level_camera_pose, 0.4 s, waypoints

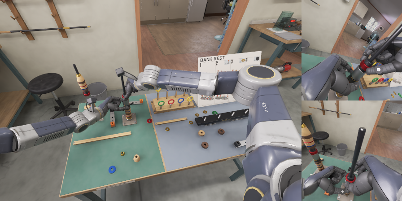R -123 457 487, -47 88 -7, -14 0 99, 14, tips 16 27 124, 15 66 125, 7 45 63, -10 43 56, -22 42 51. L -130 523 487, 90 38 22, 24 0 -97, 15, tips 16 -25 125, 16 -64 125, 6 -45 63, -10 -42 56, -22 -42 51. Base. Head -12 45. Camera 651, 0 71 70, 100 0 0
R469614372453588493486500599014t500500500i500500500m500500500r500500500l500500500 L468631372590538522524500403015t500500500i500500500m500500500r500500500l500500500 B500500500 E500500

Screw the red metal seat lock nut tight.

R469615372456587521543500590000t498515496i502485496l500500501 L468631372590538522524500403000t501484496i502515496
